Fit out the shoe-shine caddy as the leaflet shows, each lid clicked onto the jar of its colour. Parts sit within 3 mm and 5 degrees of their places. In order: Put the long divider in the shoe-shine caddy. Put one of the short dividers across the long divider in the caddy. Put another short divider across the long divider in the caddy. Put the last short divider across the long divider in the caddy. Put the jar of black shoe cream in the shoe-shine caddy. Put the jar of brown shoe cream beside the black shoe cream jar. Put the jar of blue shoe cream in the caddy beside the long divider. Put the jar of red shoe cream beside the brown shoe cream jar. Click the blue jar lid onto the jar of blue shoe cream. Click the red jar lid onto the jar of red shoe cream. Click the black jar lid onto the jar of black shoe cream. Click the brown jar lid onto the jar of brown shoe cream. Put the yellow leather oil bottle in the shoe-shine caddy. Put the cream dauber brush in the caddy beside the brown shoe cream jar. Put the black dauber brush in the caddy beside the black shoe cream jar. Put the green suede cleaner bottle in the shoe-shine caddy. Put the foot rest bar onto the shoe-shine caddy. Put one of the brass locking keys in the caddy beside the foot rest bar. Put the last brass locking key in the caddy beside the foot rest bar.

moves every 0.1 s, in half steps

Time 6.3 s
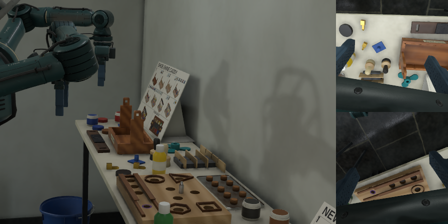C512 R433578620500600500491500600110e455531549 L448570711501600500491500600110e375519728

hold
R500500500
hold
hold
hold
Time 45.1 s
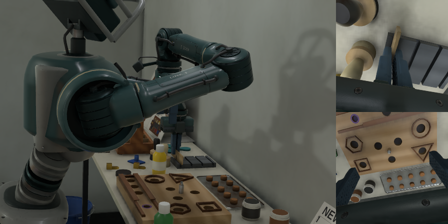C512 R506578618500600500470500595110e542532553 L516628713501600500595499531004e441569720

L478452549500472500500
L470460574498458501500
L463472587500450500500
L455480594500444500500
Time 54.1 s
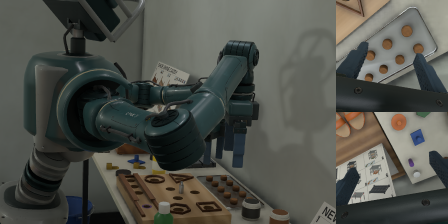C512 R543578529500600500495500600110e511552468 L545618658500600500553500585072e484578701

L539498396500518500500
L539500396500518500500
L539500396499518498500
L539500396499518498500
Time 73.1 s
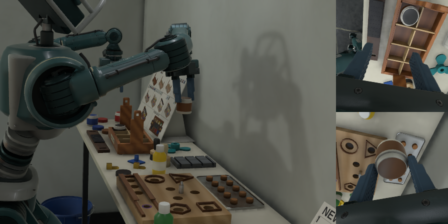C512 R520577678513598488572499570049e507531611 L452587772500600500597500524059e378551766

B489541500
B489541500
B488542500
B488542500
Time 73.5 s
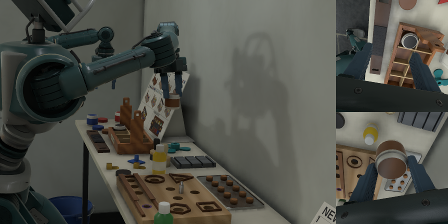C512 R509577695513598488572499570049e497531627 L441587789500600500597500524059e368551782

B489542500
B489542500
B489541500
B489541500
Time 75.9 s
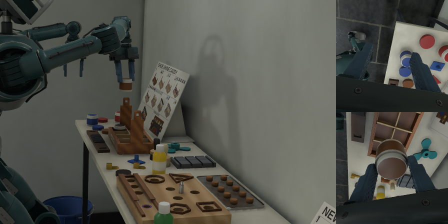C512 R465577764513598488572499570049e453531696 L396587859500600500597500524059e324551851

B497508500
B498506500
hold
B500501500
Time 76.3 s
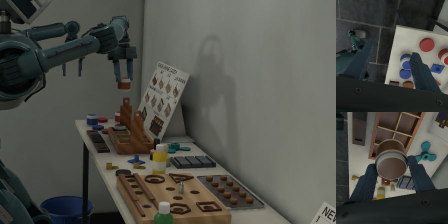C512 R463577767513598488572499570049e451531698 L395587861500600500597500524059e322551854

hold
hold
R500502500
R500518500
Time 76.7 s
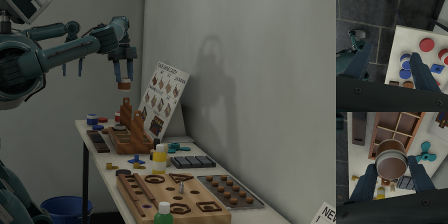C512 R464577766513598488572499570049e451531698 L395587861500600500597500524059e322551854

R500538503
R499566506
R499590506
R499600506
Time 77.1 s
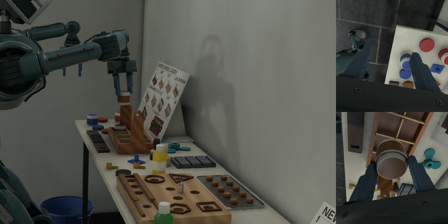C512 R463593767513598488572499570049e453537699 L395587861500600500597500524059e322551854

R499598506
R498592504
R500586503
R500568503
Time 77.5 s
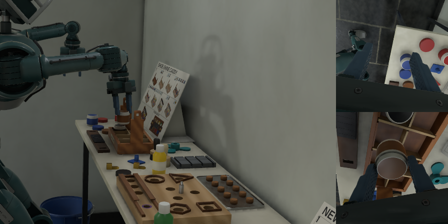C512 R463612768513598488572499570049e455547700 L395587861500600500597500524059e322551854

R500550503
R500526500
hold
hold
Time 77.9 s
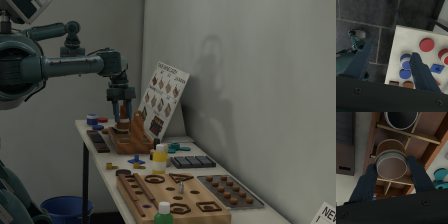C512 R463617768513598488571499570049e455551700 L395587861500600500597500524059e322551854

hold
R495512504
R492528506497500500500
R494542505
R498546501
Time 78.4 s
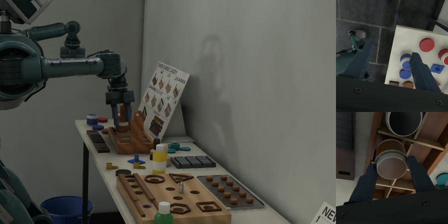C512 R462622769513598487571500570049e455554702 L395587861500600500597500524059e322551854

R500538500
R500526500
hold
R500504500
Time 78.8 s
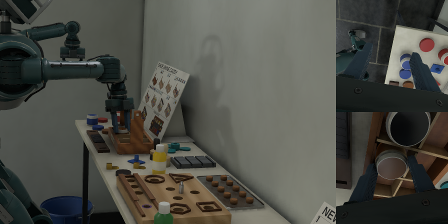C512 R462628769513598487571500570049e454557703 L395587861500600500597500524059e322551854

hold
hold
R500500500500500500510
hold
hold
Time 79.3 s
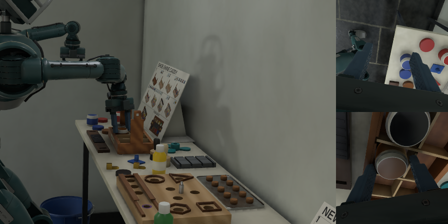C512 R462628769513598487571500570054e454557703 L395587861500600500597500524059e322551854

hold
R500490500 L506506495497500500513
R500472497 L515516487494500499500
R499454486 L531532475490498498500
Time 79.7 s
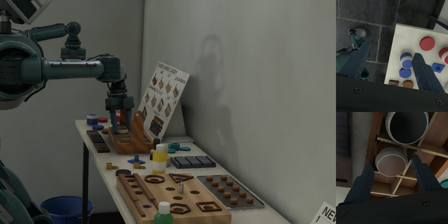C512 R462626769513598487571500570059e455556702 L396588860500600499597500524067e324552854

R499444464501500502500 L547550459483496496500
R500440443503500503500 L557562450479496494500
R500444425503500503500 L561566448476496493500
R497450412503500503500 L561566448478498495500
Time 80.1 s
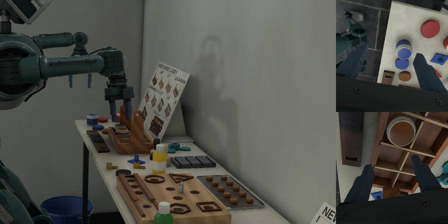C512 R462613758512599489571499570059e458548690 L408601850504599484596500527072e331556856

R497456404504500505500 L557564450479498494500
R500460399504500505500 L553566454482496494500
R504462398502500506500 L548566461484496493500
R509466397502500506500 L536560471488498495500
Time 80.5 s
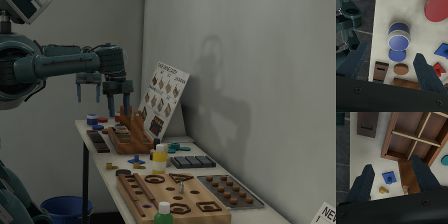C512 R462604738509599492571499570059e460544667 L419614841509595471596500529072e339564858

R513470396504500505500e480488387 L520550484493500498500
R517474395504500505500e472492391 L509532492
R522478394e466500396 L502514499499500498500
R526482396501500504500e461506402 L500502500
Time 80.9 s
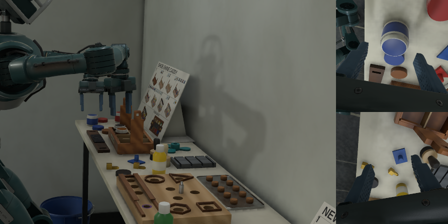C512 R466599716506600495571499570059e454543644 L422622838510594467596500529072e341566858

R530486395504500505500e455510407
R536490398504500505500
R538494399504500505500
R540496400504500505500
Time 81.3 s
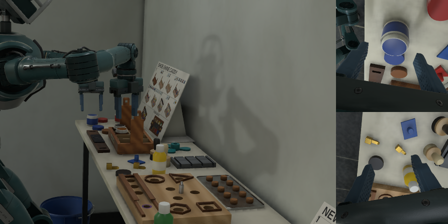C512 R473596694503600498571499570059e444546625 L422622838510594467596500529072e341566858

R543498400503500503500
R540498416503500503500 L500500500
R530500436
R518500462
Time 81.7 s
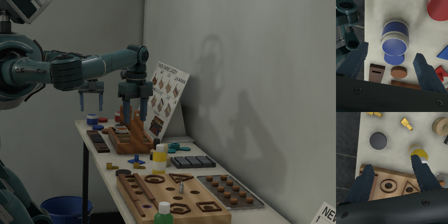C512 R481596676500600500571500570059e437549616 L422622838510594467596500529072e341566858

hold
hold
R500500500
hold
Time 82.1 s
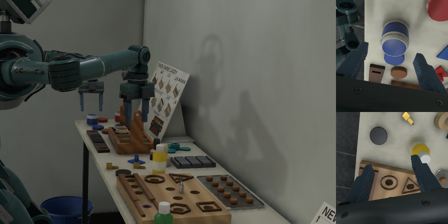C512 R482596674500600500571500570059e436549615 L422622838510594467596500529072e341566858

R500500500 L503504497
L508508494
L508516491501498502500
L506524492
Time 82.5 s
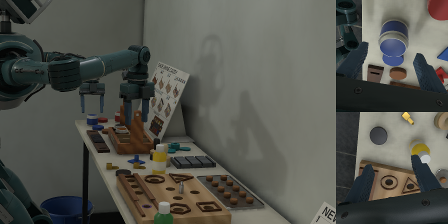C512 R482596674500600500571500570059e436549615 L423624837510594468596500529072e343567858

L502528496
L500524500
L500516500
hold
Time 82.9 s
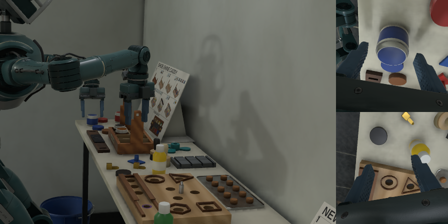C512 R482596674500600500571500570059e436549615 L423628837510594468596500530072e343569858

hold
L500500500500500500460
L500500500500500500460
L500500500500500500460
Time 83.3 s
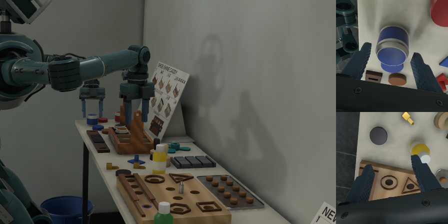C512 R482596674500600500571500570059e436549615 L423629837510594468596500530059e343569857

L500500500500500500460
L500500500500500500460
L500500500500500500490
L500500500500500500490
L500500500500500500490
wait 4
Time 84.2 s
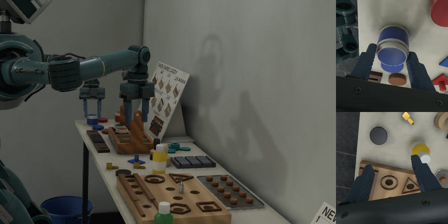C512 R482596674500600500571500570059e436549615 L424629837510594468596500530048e343569857

L502484496
L507466486
L518450465500502500500
L528446443
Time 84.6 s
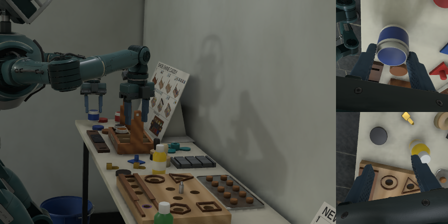C512 R482596674500600500571500570059e436549615 L426621832510594468596500529048e345569858

L536448427
L539452419
L543456413e573516492
L545460409500502500500e582514487
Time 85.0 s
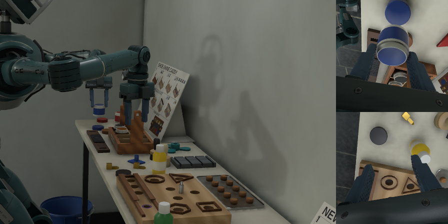C512 R482596674500600500571500570059e436549615 L433612817509594468596500529048e357573857

L545464406e586514481
L545468404
L545474404
L547480402498502501500
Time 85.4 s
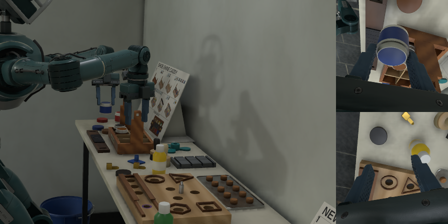C512 R482596674501600500571500570059e436549615 L444605794509594468596501528048e376576852

L549486403
L547492402
L545498401499502498500
L545504401
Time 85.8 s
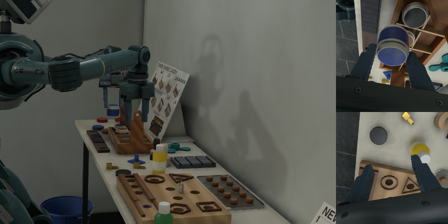C512 R482596674501600500571500570059e436549615 L454604773508594467597501526048e395578841

L547512402e572500436
Re501496502 L548516404
L545520406502502499500
L543522408
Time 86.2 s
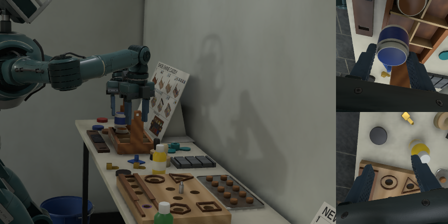C512 R482596674501600500571500570059e436549615 L463608753507594468597501525048e409577826

L541526415
L536526424
L525526448
L514524473
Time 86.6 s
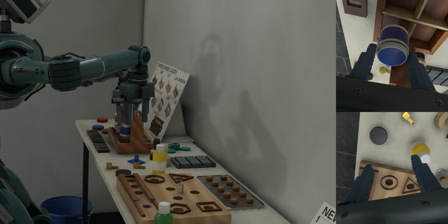C512 R482596674500600500571500570059e436549615 L470613739507594468597501525048e417579812

hold
L500504500
hold
L500500500
L500502500
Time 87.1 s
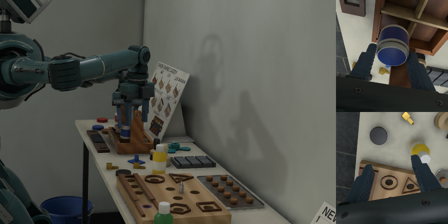C512 R482596674500600500571500570059e436549615 L470614739508594468597501525048e417580811

L498514501
L497530503
L497542503
L498546501
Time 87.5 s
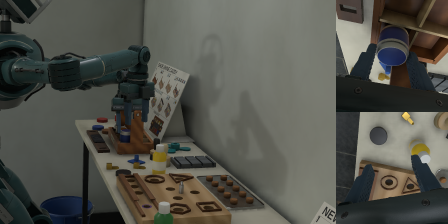C512 R482596674500600500571500570059e436549615 L470621739508594468597501525048e416582812

L500538500499500498500
L500528500
hold
L500504500
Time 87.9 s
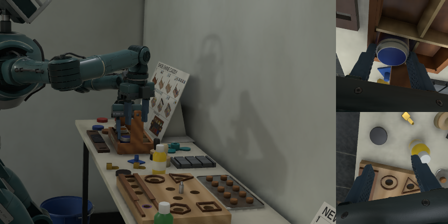C512 R482596674500600500571500570059e436549615 L470626739508594467597500525048e415585812

hold
hold
L500502500500500500511
hold
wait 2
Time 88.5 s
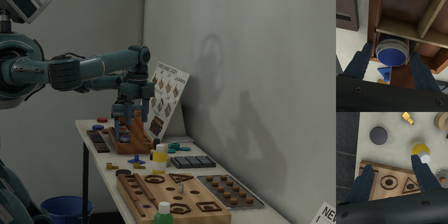C512 R482596674500600500571500570059e436549615 L470626739508594467597500525060e414586812

L500492500
L500478500
L499464511501500502513
L495456532503500500500
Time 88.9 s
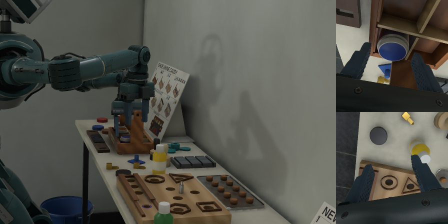C512 R482596674500600500571500570059e436549615 L470623739508594467597501525064e415584812

L493450555506500501500
L490444573507500502500
L489440584507500502500
L488440590507500502500
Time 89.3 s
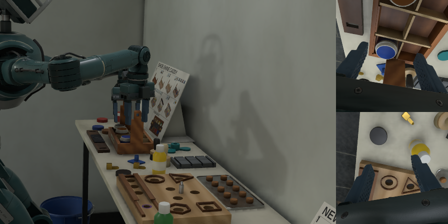C512 R482596674500600500571500570059e436549615 L468610754507596472597500525072e412578821

L488440593507498502500
L486440594507498502500e475456552
L486442597508500504500e472458548
L486448600508500504500
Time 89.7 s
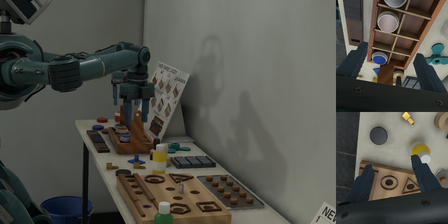C512 R482596674500600500571500570059e436550615 L465598774506597477597500526072e406570832

L487458604508500504500
L484468609508498504500e457468546
L483482612510498502500e454462545
L485494614510500502500e453472541
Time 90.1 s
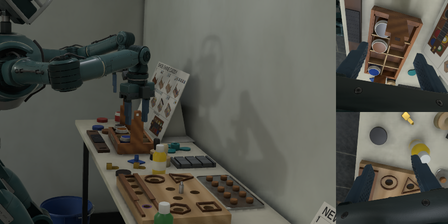C512 R482596674500600500571500570059e436549615 L462591794505598482596500527072e398563841

Re501496502 L483508612510500502500
L483520612510498502500
L484532609510498502500
L484544604508500504500
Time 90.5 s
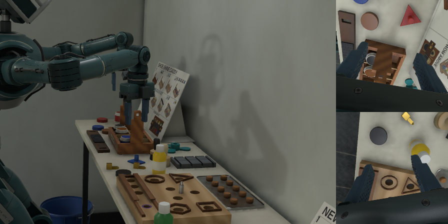C512 R482596674501600500571500570059e436549615 L458594820503599489596500528072e388562848

L484550601508500504500
L485556598510500502500
L486558597508498501500
L486558594508498501500
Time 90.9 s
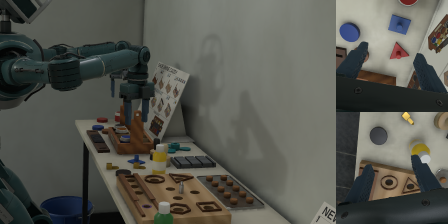C512 R482596674500600500571500570059e436549615 L455606841501600495596500528072e381565851

L485558590508500501500
L486558581507500502500
L489550566507500502500
L495538541
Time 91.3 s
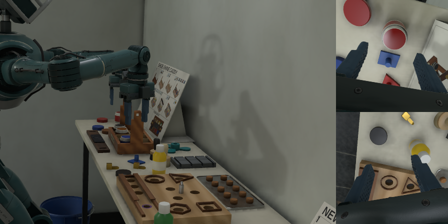C512 R482596674500600500571500570059e436549615 L452618858500600499596501528072e378568852

L497524518
hold
hold
hold
